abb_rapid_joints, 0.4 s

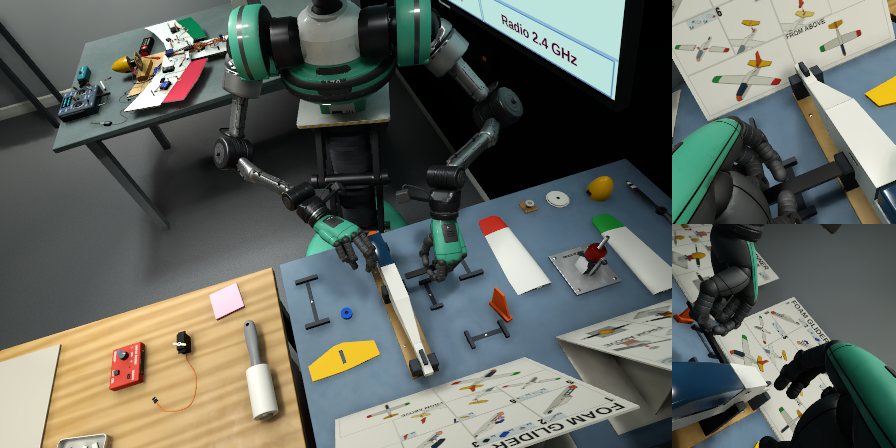R joints 32 24 -47 102 25 -26 -2, 547 62 112, 58 34 -74, 40 67 62, 44, tips 15 17 124, 24 77 125, 6 77 125, -10 40 66, -21 39 59. L joints 30 46 -32 108 32 -69 62, 546 212 74, 10 -30 -95, -94 -33 1, 3, tips 18 -33 106, 18 -58 108, 6 -43 70, -10 -41 62, -22 -39 57. Torso joints 312. Base. Camera 984 132 861, -59 -14 -79, -5 99 -14
T_ROB_R: MoveAbsJ [32.2,23.7,-47.2,101.8,24.8,-26.5,-2.4], vmax, fine, tool0;
T_ROB_R: g_MoveTo 44.3;
T_ROB_R: Set_thumb [14.8,17.4,124.0];
T_ROB_R: Set_index [23.7,76.6,125.2];
T_ROB_R: Set_middle [6.2,76.6,125.0];
T_ROB_R: Set_ring [-9.8,40.1,66.3];
T_ROB_R: Set_little [-21.3,39.4,59.5];
T_ROB_L: MoveAbsJ [30.3,45.5,-31.5,107.6,32.0,-69.3,62.4], vmax, fine, tool0;
T_ROB_L: g_MoveTo 2.9;
T_ROB_L: Set_thumb [17.8,-32.6,106.3];
T_ROB_L: Set_index [18.4,-57.5,108.0];
T_ROB_L: Set_middle [6.3,-43.4,70.3];
T_ROB_L: Set_ring [-9.8,-41.0,62.3];
T_ROB_L: Set_little [-21.6,-39.1,56.9];
Set_torso [312.5];
Set_base [0.0,0.0,0.0];

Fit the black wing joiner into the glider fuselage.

T_ROB_R: g_MoveTo 44.4;
T_ROB_R: Set_thumb [14.9,17.8,124.0];
T_ROB_R: Set_middle [6.2,76.6,125.1];
T_ROB_R: Set_ring [-9.9,40.2,66.6];
T_ROB_R: Set_little [-21.4,38.9,60.2];
T_ROB_L: MoveAbsJ [31.5,44.2,-32.1,107.4,31.4,-70.5,62.6], vmax, fine, tool0;
T_ROB_L: g_MoveTo 1.4;
T_ROB_L: Set_thumb [17.4,-32.7,106.3];
T_ROB_L: Set_index [18.4,-55.5,107.0];
T_ROB_L: Set_middle [6.3,-43.4,70.6];
T_ROB_L: Set_ring [-9.9,-40.6,62.5];
T_ROB_L: Set_little [-21.3,-39.1,57.3];
